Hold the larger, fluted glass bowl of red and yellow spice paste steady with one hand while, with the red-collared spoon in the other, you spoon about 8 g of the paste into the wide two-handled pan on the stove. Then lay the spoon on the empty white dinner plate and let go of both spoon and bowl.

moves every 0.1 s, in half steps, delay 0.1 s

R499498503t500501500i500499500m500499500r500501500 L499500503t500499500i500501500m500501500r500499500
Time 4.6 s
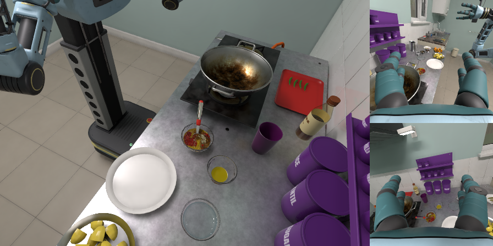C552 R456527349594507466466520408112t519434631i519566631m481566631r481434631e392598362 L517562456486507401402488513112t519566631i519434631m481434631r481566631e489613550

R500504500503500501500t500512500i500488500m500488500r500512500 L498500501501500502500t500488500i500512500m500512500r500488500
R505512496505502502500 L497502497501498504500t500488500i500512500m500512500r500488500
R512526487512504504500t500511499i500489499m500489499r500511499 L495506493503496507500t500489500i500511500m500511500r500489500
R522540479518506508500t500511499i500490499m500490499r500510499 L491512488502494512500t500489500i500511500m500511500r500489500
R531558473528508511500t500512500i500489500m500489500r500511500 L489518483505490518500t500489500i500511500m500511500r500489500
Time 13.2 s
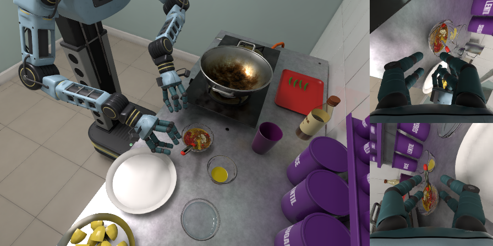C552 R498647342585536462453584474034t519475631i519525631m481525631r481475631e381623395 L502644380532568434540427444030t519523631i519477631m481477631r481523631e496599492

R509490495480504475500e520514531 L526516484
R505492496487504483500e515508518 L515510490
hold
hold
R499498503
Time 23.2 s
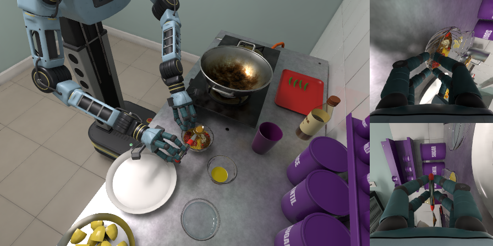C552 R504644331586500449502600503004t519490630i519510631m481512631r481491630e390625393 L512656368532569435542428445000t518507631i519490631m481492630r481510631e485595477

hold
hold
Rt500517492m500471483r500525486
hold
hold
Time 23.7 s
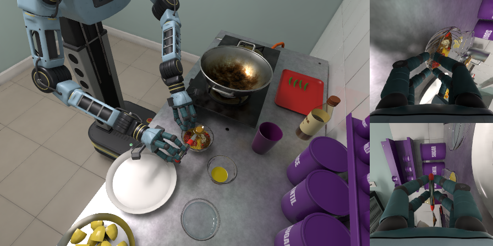C552 R504644331586500449502600503004t519490630i519510631m481512631r481491630e390625393 L512656368532569435542428445000t518507631i519490631m481492630r481510631e485595477

hold
hold
hold
hold
hold
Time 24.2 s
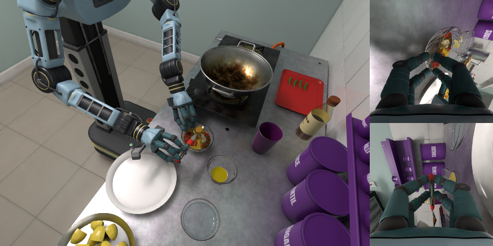C552 R504644331586500449502600503004t519490630i519510631m481512631r481491630e390625393 L512656368532569435542428445000t518507631i519490631m481492630r481510631e485595477

hold
hold
hold
hold
hold
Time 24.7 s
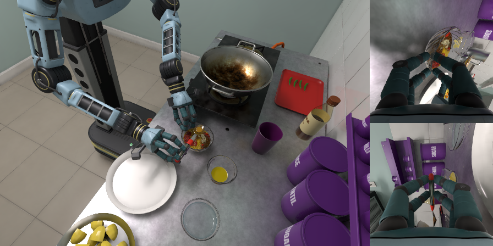C552 R504644331586500449502600503004t519490630i519510631m481512631r481491630e390625393 L512656368532569435542428445000t518507631i519490631m481492630r481510631e485595477

hold
hold
hold
hold
hold
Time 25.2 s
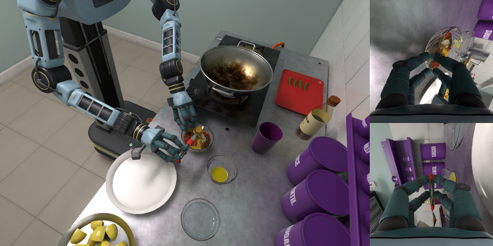C552 R504644331586500449502600503004t519490630i519510631m481512631r481491630e390625393 L512656368532569435542428445000t518507631i519490631m481492630r481510631e485595477

hold
hold
hold
hold
hold
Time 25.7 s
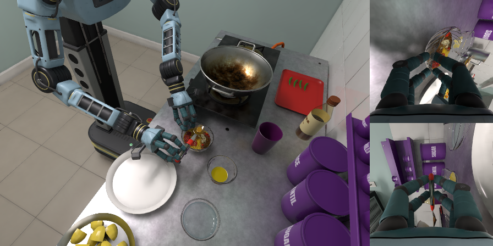C552 R504644331586500449502600503004t519490630i519510631m481512631r481491630e390625393 L512656368532569435542428445000t518507631i519490631m481492630r481510631e485595477

hold
hold
hold
hold
hold
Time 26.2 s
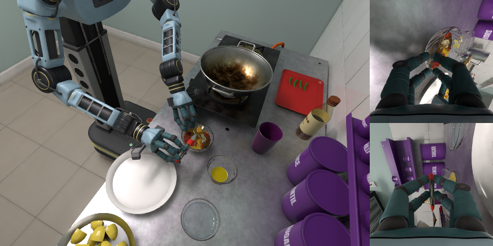C552 R504644331586500449502600503004t519490630i519510631m481512631r481491630e390625393 L512656368532569435542428445000t518507631i519490631m481492630r481510631e485595477

hold
hold
hold
hold
R501490502i500472483m500471482r500524487
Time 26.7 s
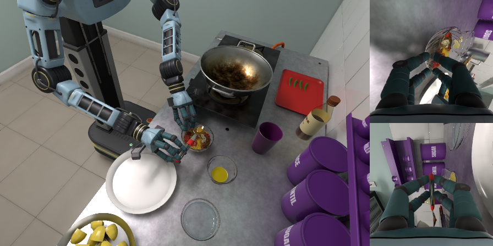C552 R504644331586500449502600503004t519490630i519510631m481512631r481491630e390625393 L512656368532569435542428445000t518507631i519490631m481492630r481510631e485595477

R503480501498496501500
R505462502498494501500
R506446500498490501500
R511426500500486500500
R516408498498482501500
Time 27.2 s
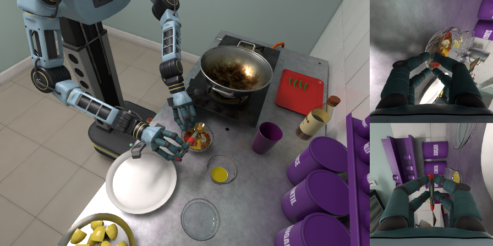C552 R505639330587500451502600503004t519490630i519510631m481511630r481491631e390624393 L512656368532569435542428445000t518507631i519490631m481492630r481510631e485595477

R523394498498478501500
R528386500497476499500
R534388506499474498500
R540394515500472500500
R547408527500474500500
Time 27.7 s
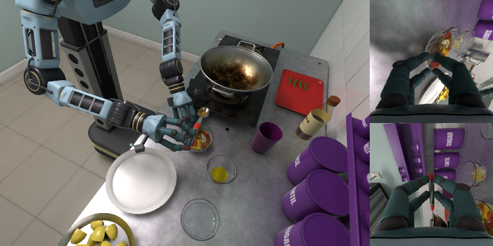C552 R510619330593500464501600502004t519490630i519510631m481511630r481491631e390620384 L512656368532569435542428445000t518507631i519490631m481492630r481510631e485595477

R554422541500474500500e528462449
R563440559500478500500e543480471
R569456574500480500500e551494489
R576468587500480500500e562508506
R578476592498482501500e568512517
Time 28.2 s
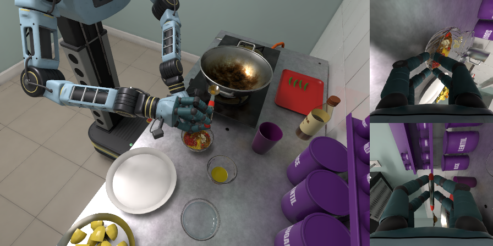C552 R522605338598500480501600503004t519490630i519510631m481511630r481490631e396614376 L512656368532569435542428445000t518507631i519490631m481492630r481510631e485595477

R579482596496482500500e570510521
R577482595494482500500e569504519
R571484593487484501500e563498515
R565484587481484501500e557494510 Li499513495m499514493r499486494
R554484576471488502500e548490503
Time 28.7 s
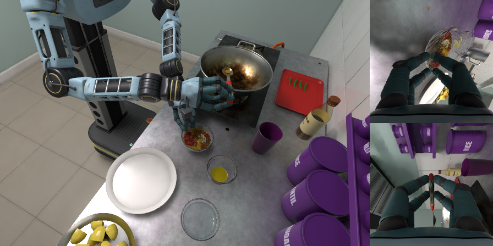C552 R538601357600500493500600500004t519490630i519510631m481511630r481490631e410617380 L512656368532569435542428445001t518507631i519490631m481492630r481510631e485595477

R542484565464490501500e538488498
R529484553458492501500e526488496 Li499514494m499514493r499486494
R519486544455494500500e519490495
R511488534453496501500e511492494
R505490530451498501500e506494493
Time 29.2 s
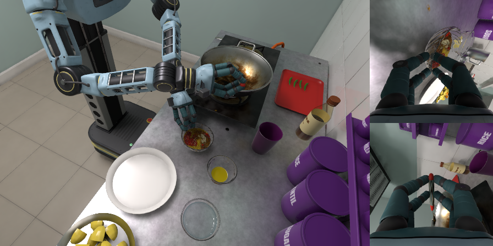C552 R546599369600500500500597475004t519490630i519510631m481511630r481490631e417615381 L512656368532569435542428445001t518507631i519490631m481492630r481510631e485595477

R501490530451500501500e502496495
R499492530451500501500e501498497
R498494533453500501500
R498496533455498500500
R499498532460498500500
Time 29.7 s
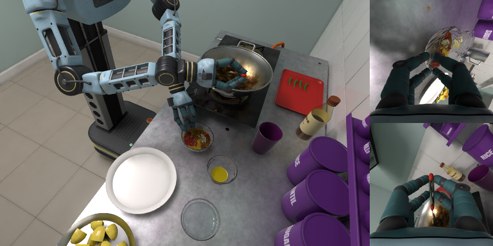C552 R547597375600500500500583444004t519490630i519510631m481511630r481490631e417615381 L512656368532569435542428445001t518507631i519490631m481493630r481510631e485595477

R500498528466500500500
R498498524474500499500e505510518
R498500518482500498500e505510518
R498500511
R498500507496500500500
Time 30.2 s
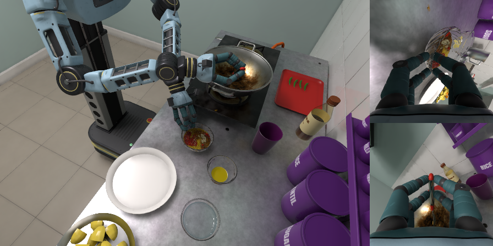C552 R547597380600500500500568426004t519490630i519510631m481511630r481490631e418616383 L512656368532569435542428445001t518507631i519490631m481492630r481510631e485595477

hold
hold
hold
hold
hold
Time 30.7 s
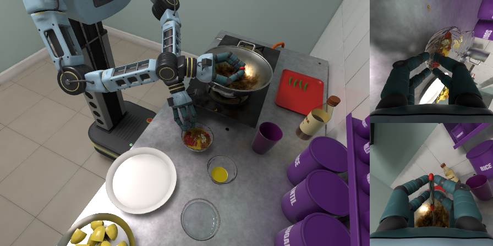C552 R547598380600500500501566425004t519490630i519510631m481511630r481490631e418617384 L512656368532569435542428445001t518507631i519490631m481492630r481510631e485595477

hold
hold
hold
hold
hold
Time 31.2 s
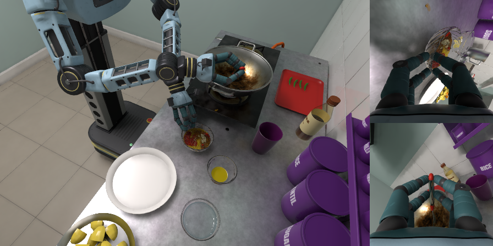C552 R547598380600500500501566425004t519490630i519510631m481511630r481490631e418617384 L512656368532569435542428445001t518507631i519490631m481492630r481510631e485595477

hold
hold
hold
Rt500516493m500470481
hold
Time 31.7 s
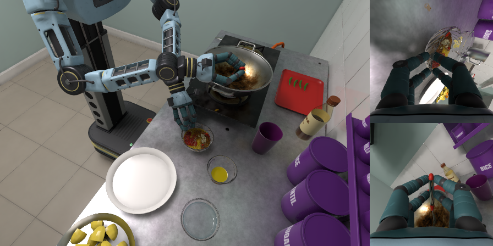C552 R547598380600500500501566425004t519490630i519510631m481511630r481490631e418617384 L512656368532569435542428445001t518507631i519490631m481492630r481510631e485595477

hold
hold
hold
hold
hold
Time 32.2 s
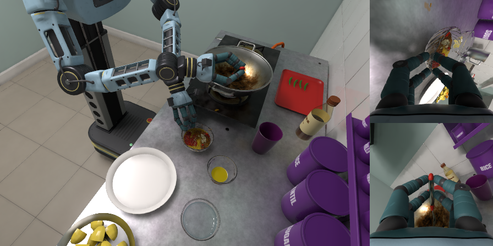C552 R547598380600500500501566425004t519490631i519510631m481511630r481490631e418617384 L512656368532569435542428445001t518507631i519490631m481492630r481510631e485595477

hold
hold
hold
hold
hold
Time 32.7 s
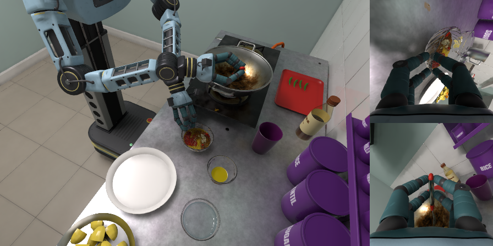C552 R547598380600500500501566425004t519490631i519510631m481511630r481490631e418617384 L512656368532569435542428445001t518507631i519490631m481492630r481510631e485595477

hold
hold
hold
hold
hold
